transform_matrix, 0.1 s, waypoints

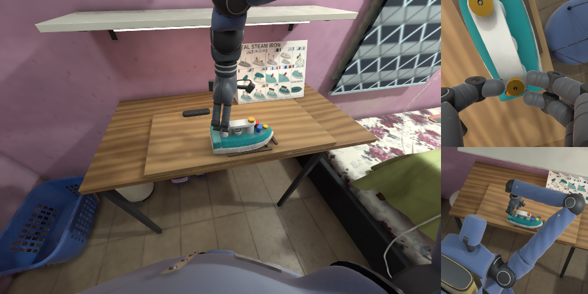R 559 6 134, 0 0 -100, -98 18 0, 25, tips 0 -24 159, 15 23 160, -15 23 160. Base. Head 3 48. Camera 134 1 478, 67 3 -74, 5 -100 0
matrix: -0.179 -0.984 0.003 0.559 -0.984 0.179 0.003 0.006 -0.004 -0.002 -1.000 0.134; gripper: 0.025; thumb: 0.000 -0.024 0.159; index: 0.015 0.023 0.160; middle: -0.015 0.023 0.160
base: 0.000 0.000 0.000
head: 0.046 0.837

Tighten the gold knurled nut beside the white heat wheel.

matrix: 0.586 -0.810 -0.001 0.559 -0.810 -0.586 0.001 0.008 -0.001 0.000 -1.000 0.135; gripper: 0.026; index: 0.015 0.024 0.160
head: 0.045 0.836
